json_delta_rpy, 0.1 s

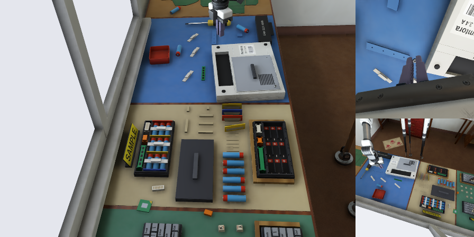R 802 -172 829, 0 0 -100, -53 85 0, 8. Base. Camera 813 1228 1679, 11 -71 -69, -99 -7 -8

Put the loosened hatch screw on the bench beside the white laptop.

{"arm": {"position": {"x": 6.8, "y": -5.9, "z": -5.6}, "rotation": {"roll": 0.0, "pitch": 0.1, "yaw": -7.8}, "grip": 0.00}}
